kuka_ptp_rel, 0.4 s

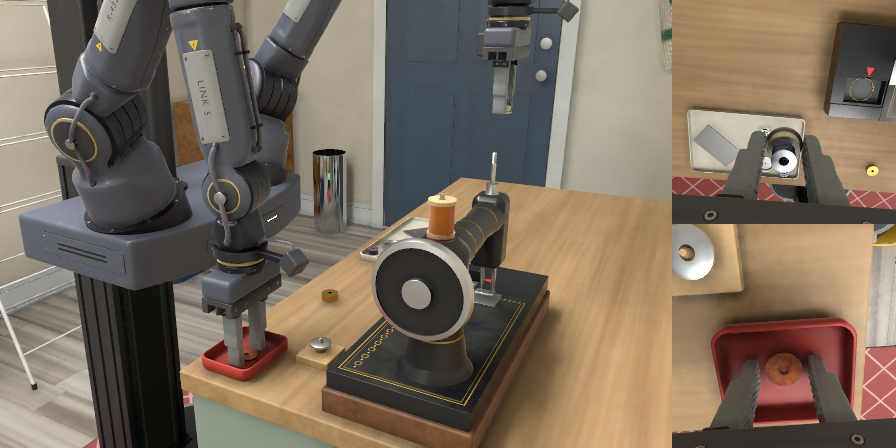R joints -13 42 -26 129 -20 8 13, 355 -229 17, 0 0 -100, 2 -100 0, 37. L joints -13 31 -7 72 -17 79 10, 562 211 301, 0 0 -100, 0 -100 0, 29. Torso joints 530. Base. Camera 814 -787 434, -47 82 -32, 87 49 -1

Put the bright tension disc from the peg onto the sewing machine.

R: PTP_REL {A1 -0.74, A2 -1.91, A3 -0.15, A4 0.45, A5 -0.05, A6 1.58, A7 0.00}
R: GRIP(39.9)
L: PTP_REL {A1 0.00, A2 -0.04, A3 0.00, A4 0.05, A5 0.00, A6 -0.02, A7 0.00}
L: GRIP(18.9)
